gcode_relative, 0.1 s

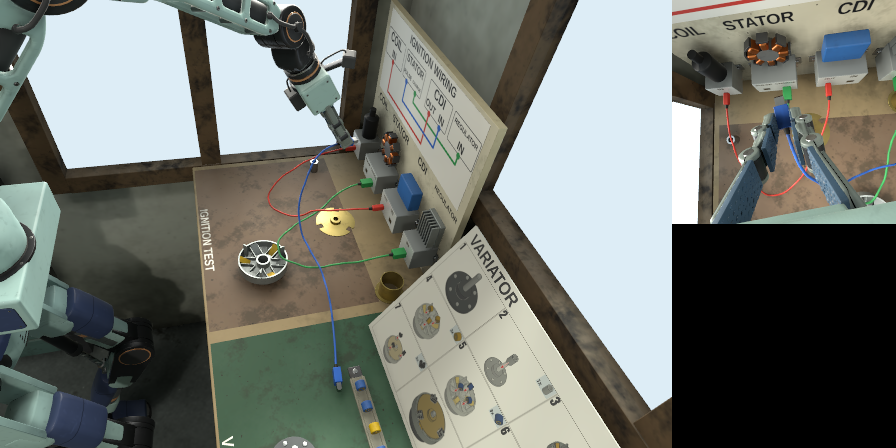R 665 180 227, 49 9 -87, 18 -98 0, 17. Base. Camera 399 -578 796, 24 65 -72, 96 -26 9

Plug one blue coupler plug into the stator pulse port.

G91 G1 X1.0 Y12.2 Z-21.6 A0.0 B0.0 C-1.5 S0.1
